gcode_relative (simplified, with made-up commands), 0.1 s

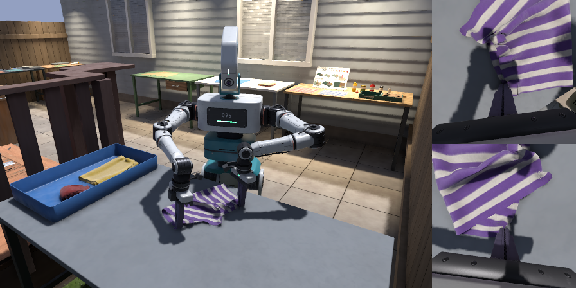R 610 -104 14, 4 -9 -100, 73 68 -3, 2. L 402 120 13, -3 -3 -100, -73 -69 4, 2. Base. Camera 1513 261 739, -91 -21 -37, -22 97 -1

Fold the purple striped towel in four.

T1 G91 G1 X0.0 Y0.0 Z0.0 A0.0 B0.0 C0.0 S0.0
T2 G91 G1 X0.0 Y0.0 Z0.0 A0.0 B0.0 C0.0 S0.0
